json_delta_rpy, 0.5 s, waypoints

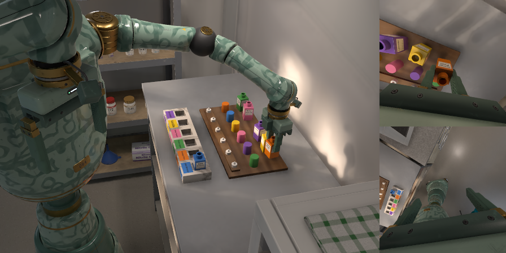R 409 -202 499, 0 0 -100, 0 -100 0, 110. L 526 481 87, 1 0 -100, 80 -59 1, 35. Base. Camera 822 -502 879, -44 68 -59, 84 54 0

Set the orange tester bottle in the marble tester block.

{"right": {"position": {"x": -0.7, "y": -0.3, "z": 0.2}, "rotation": {"roll": 0.0, "pitch": -0.1, "yaw": 0.0}}, "left": {"position": {"x": -137.5, "y": -76.4, "z": 30.0}, "rotation": {"roll": -0.4, "pitch": 0.5, "yaw": -5.8}, "grip": 0.26}, "base": {"forward": 0.0, "left": -0.1, "turn_left": 0.0}}
